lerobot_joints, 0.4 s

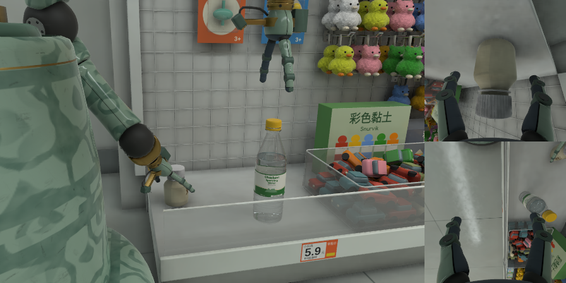R joints 75 11 -77 91 53 -94 -16, 423 43 315, 0 0 -100, 0 100 0, 83, tips 0 -50 96, 0 49 97. L joints 11 20 -26 57 -48 -36 25, 304 304 48, 46 45 -76, -70 72 0, 83, tips 0 50 96, 0 -49 96. Torso joints 9. Camera 210 -453 382, 22 93 -29, 97 -23 2
{"right_j1.pos": 74.6, "right_j2.pos": 10.7, "right_j3.pos": -77.2, "right_j4.pos": 90.8, "right_j5.pos": 53.0, "right_j6.pos": -94.3, "right_j7.pos": -15.6, "right_grip.pos": 100, "right_thumb_x.pos": 0.0, "right_thumb_y.pos": -49.5, "right_thumb_z.pos": 96.4, "right_index_x.pos": 0.0, "right_index_y.pos": 49.0, "right_index_z.pos": 96.9, "left_j1.pos": 10.9, "left_j2.pos": 20.3, "left_j3.pos": -25.6, "left_j4.pos": 56.8, "left_j5.pos": -48.4, "left_j6.pos": -35.9, "left_j7.pos": 24.9, "left_grip.pos": 100, "left_thumb_x.pos": 0.0, "left_thumb_y.pos": 49.8, "left_thumb_z.pos": 96.1, "left_index_x.pos": 0.0, "left_index_y.pos": -49.3, "left_index_z.pos": 96.3, "t1.pos": 9.3}

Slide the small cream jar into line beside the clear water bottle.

{"right_j1.pos": 74.6, "right_j2.pos": 10.7, "right_j3.pos": -77.2, "right_j4.pos": 90.8, "right_j5.pos": 52.9, "right_j6.pos": -94.3, "right_j7.pos": -15.6, "right_grip.pos": 100, "right_thumb_x.pos": 0.0, "right_thumb_y.pos": -49.5, "right_thumb_z.pos": 96.5, "right_index_x.pos": 0.0, "right_index_y.pos": 49.0, "right_index_z.pos": 96.9, "left_j1.pos": 14.0, "left_j2.pos": 19.1, "left_j3.pos": -25.8, "left_j4.pos": 50.3, "left_j5.pos": -51.6, "left_j6.pos": -33.1, "left_j7.pos": 28.4, "left_grip.pos": 100, "left_thumb_x.pos": 0.0, "left_thumb_y.pos": 47.8, "left_thumb_z.pos": 96.2, "left_index_x.pos": 0.0, "left_index_y.pos": -45.8, "left_index_z.pos": 96.3, "t1.pos": 9.3}
